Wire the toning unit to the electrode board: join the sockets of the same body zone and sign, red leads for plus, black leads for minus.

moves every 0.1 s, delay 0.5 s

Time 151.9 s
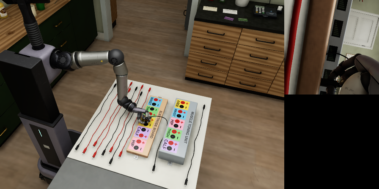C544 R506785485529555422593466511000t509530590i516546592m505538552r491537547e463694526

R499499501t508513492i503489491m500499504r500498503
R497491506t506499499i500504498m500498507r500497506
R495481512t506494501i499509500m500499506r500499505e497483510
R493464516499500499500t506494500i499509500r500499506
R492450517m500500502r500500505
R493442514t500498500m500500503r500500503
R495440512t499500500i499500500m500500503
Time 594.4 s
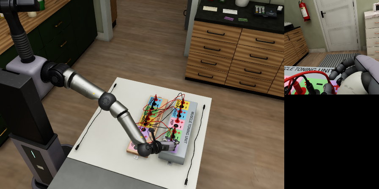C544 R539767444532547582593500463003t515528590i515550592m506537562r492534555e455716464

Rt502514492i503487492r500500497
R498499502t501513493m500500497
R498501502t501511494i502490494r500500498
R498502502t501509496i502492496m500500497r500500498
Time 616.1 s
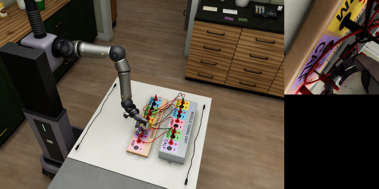C544 R500781462498542409598518506000t515530590i515547592m505538553r492536546e464690528

hold
hold
R498503501
R498504501
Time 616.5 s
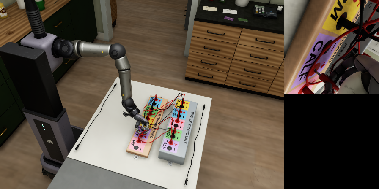C544 R499781462496548412597521507000t515530590i515547592m505538553r492536546e464688529

R497504502501499498500
R496503502501499496500
R495502503501500494500
R494501504501500493500
R494501505501500492500
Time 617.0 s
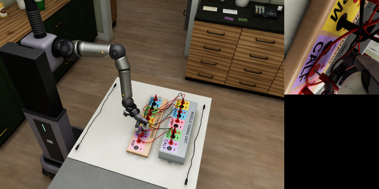C544 R499782462496548412597521507000t515530590i515547592m505538553r492536546e464688529

R494501505502500491500
hold
R496502504t505524482i507474479
hold
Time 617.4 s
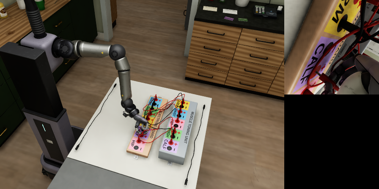C544 R499782462498549413598518508000t514530590i515547592m505538553r492536546e464688528

hold
R498502502500500500500
R498502502
Rt504525481i507474477
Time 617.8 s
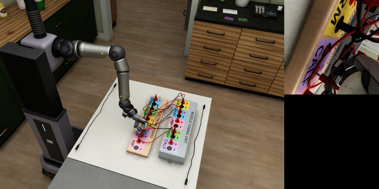C544 R498782463503550413599508508000t514530590i515548593m505538553r492536546e464689528

hold
hold
R498501501500500496500
R498502501501500493500
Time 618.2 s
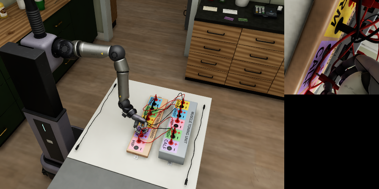C544 R498783463503550414599507508000t515530590i515548593m505538553r492536546e464689527

R497504501501500491500
R497505501501500491500
R497506502
R497507501501500496500
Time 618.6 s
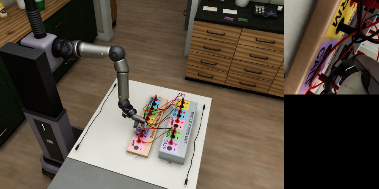C544 R498783463504550413599507508000t515530590i515548593m505538553r492536546e464689527

R497508500
R497509500
R496510501
R497510502
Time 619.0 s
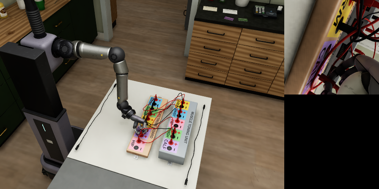C544 R498783463508550414600498508000t515530590i515548593m505538553r492536546e464691526

R497509502
R499509502
R499509500
R498509499
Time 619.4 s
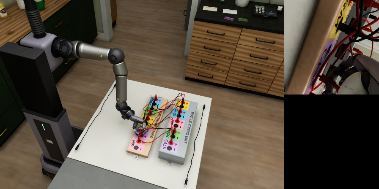C544 R497784463510550414599494508000t513531590i515548593m505538553r492536546e464692524

hold
R497506499
hold
hold
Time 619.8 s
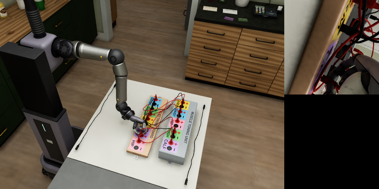C544 R498784463510549414599494508000t512531590i515548593m505538553r492536546e463693524

hold
R498503500t506522484i506476480r500500501
R498500501500500500500t504512493i503486490m500499504r500499504
R497493507t503498499i500501497m500500505r500498508
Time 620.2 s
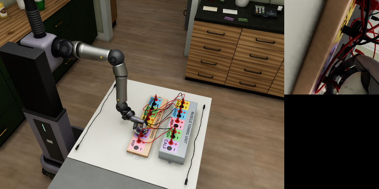C544 R498785464510550414599494508000t512531590i515548593m505538553r492536546e463694523

R497482512t503493501i499507499m500499507r500499506
R497465517t502493501i499508499m500499504r500499504e504471526
R497450518t501494501m500499503r500499502e503461536
R497442516t500498500i500502500m500500502r500499502
R497441513m500501502
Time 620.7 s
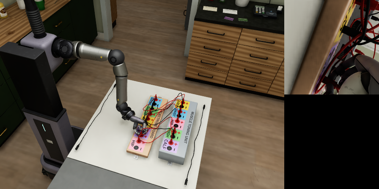C544 R498785464510550414599494508000t512530590i515548593m505537555r492536549e463693524

R498446510500500500500i500499500
R498455508
R498470505e493480518
hold
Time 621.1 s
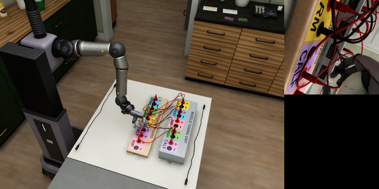C544 R497774468510550414599494509010t515523590i514556591m505536561r492534555e464685530

hold
hold
hold
hold
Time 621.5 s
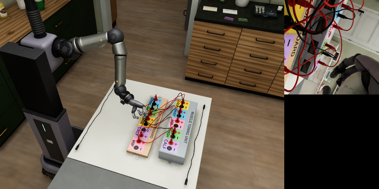C544 R497758472511550414599494509010t514523590i514556591m505537562r492534556e462672541

B503500500
B512500500
B524501500
B537501500
B548501500
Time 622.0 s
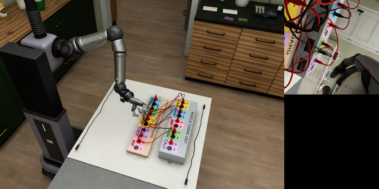C544 R496755472510550414599494509010t514523590i514556591m505537562r492534556e461669544

B556501501
B561502501
B563502500
B562502500
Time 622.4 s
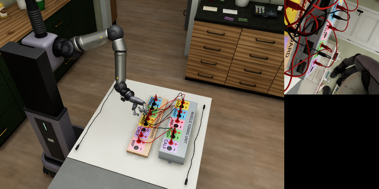C544 R498756475510550414599494509010t514523590i514556591m505537562r492534556e463669549

B558502500
B552501500
B544501500
B534501501
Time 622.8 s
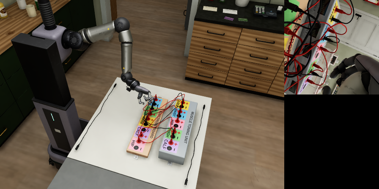C544 R506756499511550414599494509010t514523590i514556591m505537562r492534556e470669571

B521501501
B508500500
hold
hold
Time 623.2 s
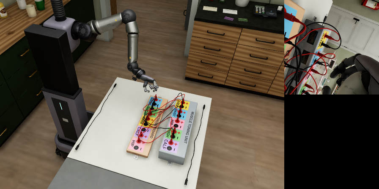C544 R514755524510550414599494509010t514523590i514556591m505537562r492534556e478669595

hold
hold
hold
hold
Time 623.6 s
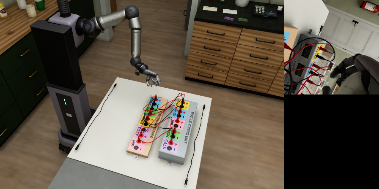C544 R517755534511550414599494509010t514523590i514556591m505537562r492534556e481669605

hold
R489502505504501500500
R479505511508501499500
R467508517514502499500
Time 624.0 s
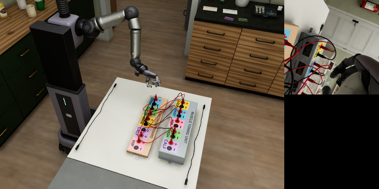C544 R517756532511550414599494509010t514523590i514556591m505537562r492534556e481669604

R460511521519503498500e494487493
R458512521522504498500e494487491
R459512521524505498500e494488488
R462511519525505498500e494489485
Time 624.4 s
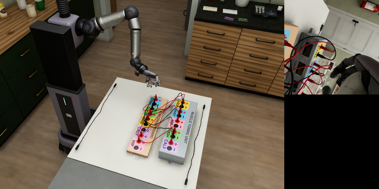C544 R516756533510551414599494509010t514523590i514556591m505537562r492534556e481669604

R463510519525504498500e494491483
R464510518525504498500e495494482
R465510517525504498500e496497481
R466510517525505499500e497500481
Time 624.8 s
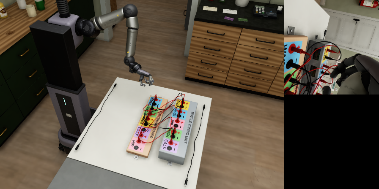C544 R505760539509565425600491505010t514523590i514556591m505537562r492534556e480665602

R467509517525505499500e498504481
R468509516525504498500e500508480
R468509516525504498500e502513480
R467510516525504498500e504518480
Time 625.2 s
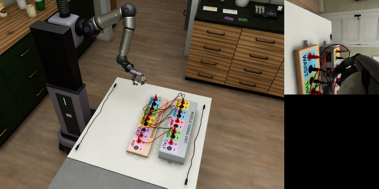C544 R493764545508583445599489497010t514523590i514556591m505537562r492534556e478662597

R467510517525505498500e505523480
R466510517525505498500e507529481
R466510518525504498500
R464510518525504498500
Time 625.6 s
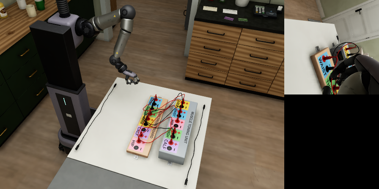C544 R482767551507595470599489489010t514523590i514556591m505537562r492534556e477663591

R463511519525504498500
R460513520525504498500
R460516521524504498500
R462519520521504499500
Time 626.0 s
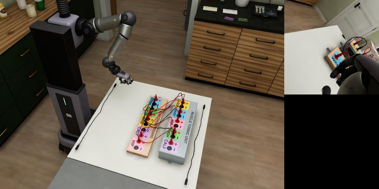C544 R472771557509600497598491481010t514523590i514556591m505537562r492534556e478669584

R467522517517503499500
R477524512511502499500
R486524508
R494517505
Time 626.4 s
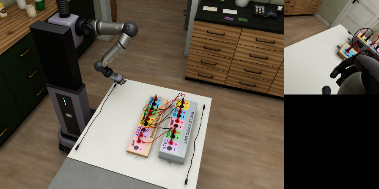C544 R460775564511596524597495474010t514523590i514556591m505537562r492534556e481685578

R498509502501500500500
R499503501
hold
hold
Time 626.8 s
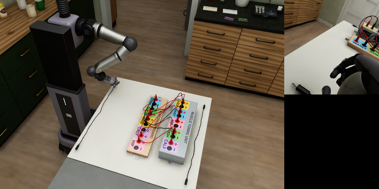C544 R449781570514589543595499470010t514523590i514556591m505537562r492534556e479707575

hold
R502505508
R505511516499501500500
R506516520
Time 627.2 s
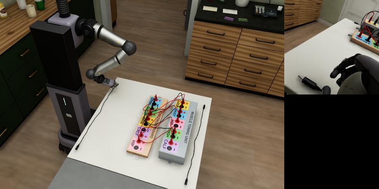C544 R448786571514588545595500470010t514523590i514556591m505537562r492534556e478712576

R505517518
R503516513500501500500
R502514508
R501511505
R500508503
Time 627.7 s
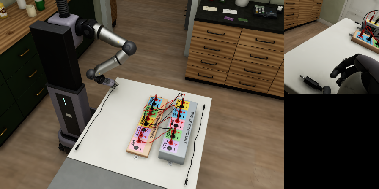C544 R449787572514588545595500470010t514523590i514556591m505537562r492534556e478712576

hold
R499502501
Re499498496
hold
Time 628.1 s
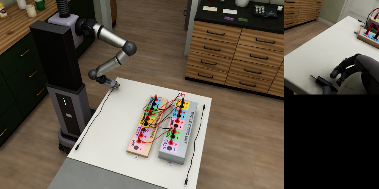C544 R450793577515588545595500469010t514523590i514556591m505537562r492534556e478714577

hold
Rt500504500i500496500
hold
Rt500504500i500495500
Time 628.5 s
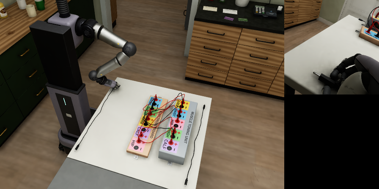C544 R450795578515588545595500469010t514523590i514556591m505537562r492534556e478716578

Ri500495500
Ri501495500
Rt500502500i500497500
Rt501507496i502492495m500500499r500500499
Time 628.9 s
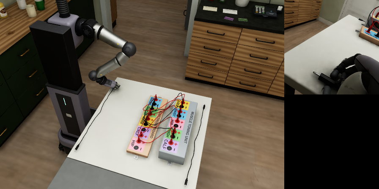C544 R450795578515588545595500469009t514524590i515555591m505537562r492534556e478715577

Rt502516490i503484489m500500497r500500497
Rt503522484i505479482
Ri504480484m500500497
Rt504523484i505477483m500500497r500500498
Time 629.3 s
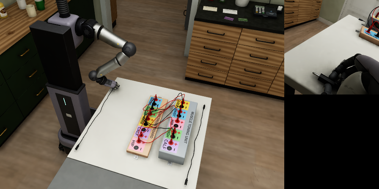C544 R450795578515588545595500469003t514528591i515549592m505537562r492534556e478715577

Rr500500498
Ri506477481m500500497r500500498
hold
Rt504523482m500500498r500500498
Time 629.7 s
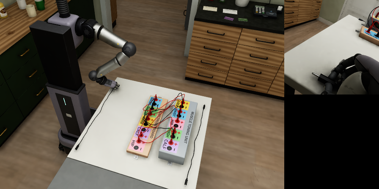C544 R450795578515588545595500469001t515529590i516548591m505537560r492534553e478715577

R500496501t503520486i505480484m500500498r500500498
R500489501t502516490i504483488m500500498r500500498
R502479497t502511493i503487492m500500498r500501498
R506468492i502488492m500501498
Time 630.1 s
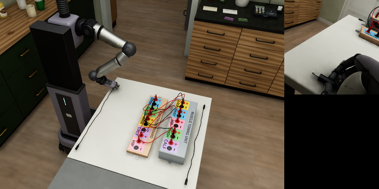C544 R450795578515588545595500469000t515530590i515548592m505537557r492534551e478715577

R513463482
R521464472
R525470466t501512494i500488492r500501499
R524477467
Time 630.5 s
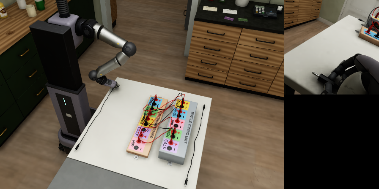C544 R450794577515588545595500469000t515530590i515548592m505537554r492534549e478714577

R519485475
R511491485
hold
Rt502513493i501488492m500500501r499501500
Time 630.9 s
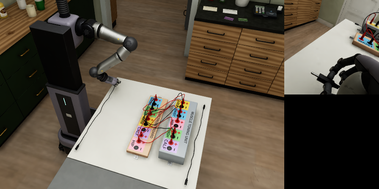C544 R454784573515588545595500469001t515529590i518547592m505538552r492535548e480703576

Ri501487491
Rt503514492
hold
Rt503515492i502486491
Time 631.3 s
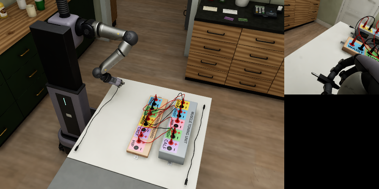C544 R461778563515588545595500469001t514529590i517547592m505538552r492536547e481695576

Rt502515491i502486490
Rt502515491
B496500500
B486500500
